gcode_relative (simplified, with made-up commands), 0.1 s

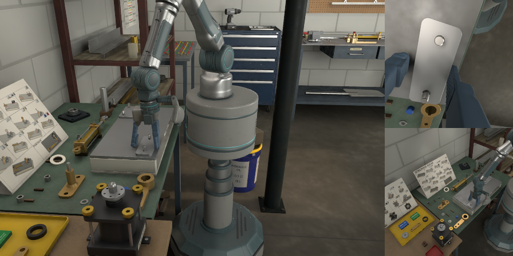R 228 434 902, -8 -1 -100, -100 -3 8, 66. Base. Camera -32 1458 1441, 11 -91 -41, -99 -12 0

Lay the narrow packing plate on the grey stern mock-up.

G91 G1 X0.1 Y0.0 Z6.0
